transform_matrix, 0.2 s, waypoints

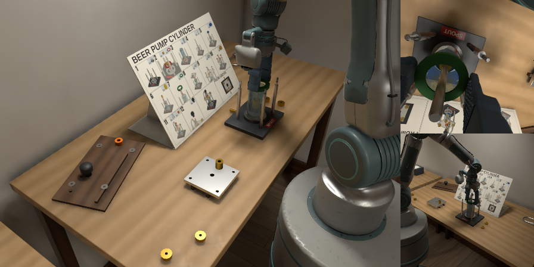R 421 -179 149, -2 14 -99, -12 98 14, 66. Base. Camera -65 611 695, 52 -58 -62, -75 -66 0
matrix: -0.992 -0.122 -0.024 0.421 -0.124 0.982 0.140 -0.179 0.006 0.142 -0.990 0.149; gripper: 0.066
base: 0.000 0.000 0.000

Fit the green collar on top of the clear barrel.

matrix: -0.992 -0.122 -0.025 0.420 -0.124 0.982 0.141 -0.179 0.007 0.142 -0.990 0.144; gripper: 0.056
